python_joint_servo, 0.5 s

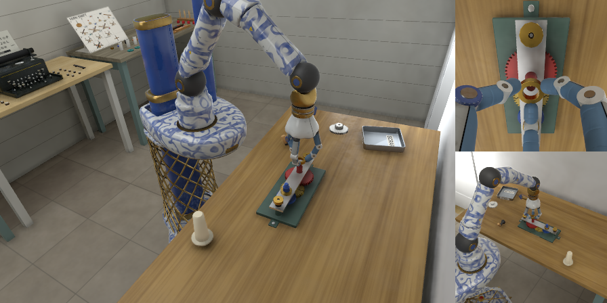R joints -10 28 -2 100 1 52 16, 523 73 937, 0 0 -100, 99 -14 0, 27, tips 0 -22 146, 18 11 146, -19 11 146. Torso joints 516. Base. Camera 1027 -524 1504, -68 46 -57, 60 79 -8
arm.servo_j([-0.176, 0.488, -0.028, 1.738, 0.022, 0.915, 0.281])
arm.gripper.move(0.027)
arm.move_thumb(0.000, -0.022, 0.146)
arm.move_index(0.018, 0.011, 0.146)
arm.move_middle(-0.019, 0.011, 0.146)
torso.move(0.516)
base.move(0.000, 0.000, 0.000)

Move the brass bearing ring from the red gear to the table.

arm.servo_j([-0.186, 0.377, -0.027, 1.959, 0.020, 0.805, 0.291])
arm.gripper.move(0.012)
arm.move_thumb(0.000, -0.019, 0.145)
arm.move_index(0.014, 0.008, 0.144)
arm.move_middle(-0.014, 0.008, 0.144)
